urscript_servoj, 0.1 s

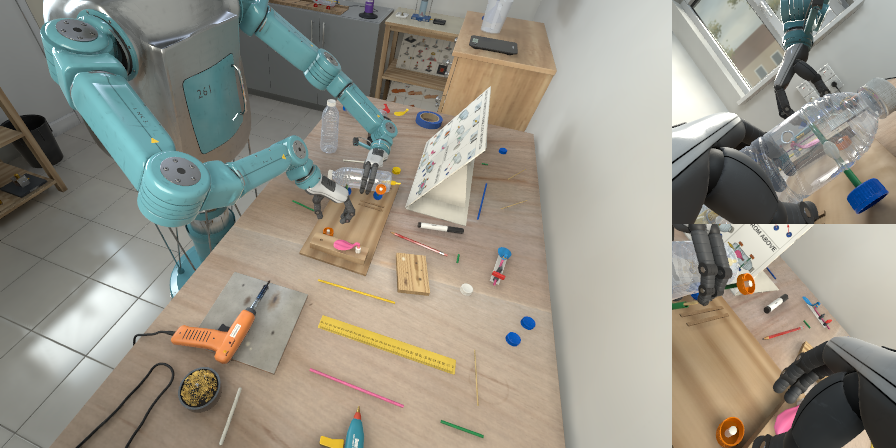R joints 73 30 -99 106 27 -64 80, 477 -61 845, 0 3 -100, 97 24 0, 45, tips 15 17 125, 24 77 126, 6 77 125. L joints 56 25 -78 34 -20 69 67, 517 126 806, -1 -63 -77, -19 76 -62, 28, tips 21 -22 124, 22 -69 125, 4 -62 123. Torso joints 327. Base. Camera 666 -668 1471, -19 67 -72, 94 34 7
servoj([1.2808, 0.5231, -1.7262, 1.8550, 0.4749, -1.1250, 1.3978]) # right
rq_move(135) # right
set_thumb([0.015, 0.017, 0.125]) # right
set_index([0.024, 0.077, 0.126]) # right
set_middle([0.006, 0.077, 0.125]) # right
servoj([0.9857, 0.4338, -1.3554, 0.5856, -0.3539, 1.2084, 1.1766]) # left
rq_move(180) # left
set_thumb([0.021, -0.022, 0.124]) # left
set_index([0.022, -0.069, 0.125]) # left
set_middle([0.004, -0.062, 0.123]) # left
set_torso([0.327])
set_base([0.000, 0.000, 0.0000])

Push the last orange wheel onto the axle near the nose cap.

servoj([1.2642, 0.5081, -1.7673, 1.8282, 0.4304, -1.1147, 1.4265]) # right
rq_move(134) # right
set_index([0.023, 0.077, 0.126]) # right
servoj([0.9858, 0.4400, -1.3552, 0.5984, -0.3543, 1.2016, 1.1776]) # left
rq_move(221) # left
set_thumb([0.022, -0.037, 0.122]) # left
set_index([0.021, -0.056, 0.122]) # left
set_middle([0.004, -0.061, 0.123]) # left
set_torso([0.326])
